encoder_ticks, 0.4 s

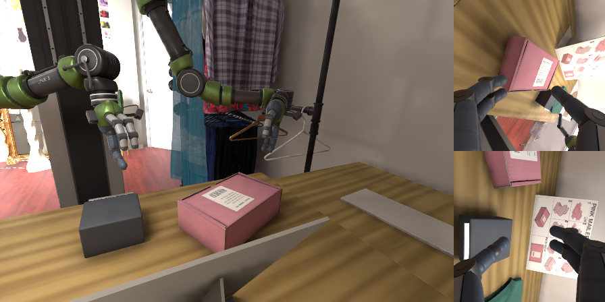R joints -48 -6 116 -10 -102 39, 435 35 996, 79 7 -61, 61 9 79, 59, tips 0 -39 145, 12 38 146, -12 37 146. L joints 51 20 69 84 -110 88, 504 430 988, 34 -62 -71, 37 -61 70, 65, tips 0 41 145, 12 -41 147, -12 -41 147. Torso joints 742. Base. Camera 950 -77 1174, -74 59 -32, 61 79 4
1500,1975,3373,1938,888,2492,59,0,-39,145,12,38,146,-12,37,146,2623,2274,2830,3001,791,3044,65,0,41,145,12,-41,147,-12,-41,147,742,0,0,2048

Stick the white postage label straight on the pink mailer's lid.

1500,1973,3375,1938,887,2492,60,0,-39,145,12,38,146,-12,38,146,2668,2325,2761,2986,748,3017,66,0,41,145,12,-40,147,-12,-41,147,742,0,0,2048
